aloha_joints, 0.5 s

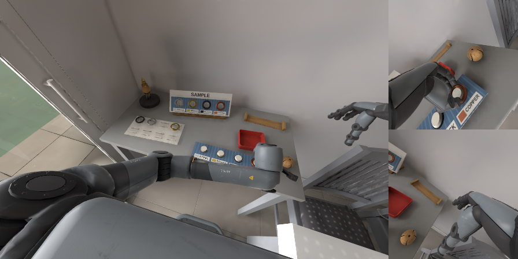R joints 38 111 -42 103 -79 47 -166, 533 -396 252, -1 1 -100, 100 -3 -1, 96, tips 17 -13 122, 29 106 123, 6 107 124, -18 107 121. L joints 41 2 -70 94 5 -85 66, 450 -195 49, 0 1 -100, -95 32 1, 32, tips 17 -23 123, 26 -71 125, 6 -71 124, -13 -40 67. Torso joints 696. Base. Camera 124 20 596, 61 17 -78, 26 -96 0
[0.715, 0.039, -1.225, 1.640, 0.093, -1.491, 1.157, 0.34, 0.017, -0.023, 0.123, 0.026, -0.071, 0.125, 0.006, -0.071, 0.124, -0.013, -0.040, 0.067, 0.660, 1.939, -0.733, 1.803, -1.382, 0.812, -2.889, 1.00, 0.017, -0.013, 0.122, 0.029, 0.106, 0.123, 0.006, 0.107, 0.124, -0.018, 0.107, 0.121, 0.696, 0.000, 0.000, 0.000]

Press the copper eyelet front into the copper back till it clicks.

[0.691, 0.036, -1.258, 1.574, 0.070, -1.421, 1.176, 0.36, 0.017, -0.021, 0.123, 0.026, -0.072, 0.124, 0.006, -0.073, 0.125, -0.013, -0.040, 0.066, 0.660, 1.920, -0.733, 1.783, -1.386, 0.820, -2.898, 1.00, 0.017, -0.014, 0.122, 0.030, 0.106, 0.123, 0.006, 0.107, 0.124, -0.018, 0.107, 0.121, 0.696, 0.000, 0.000, 0.000]
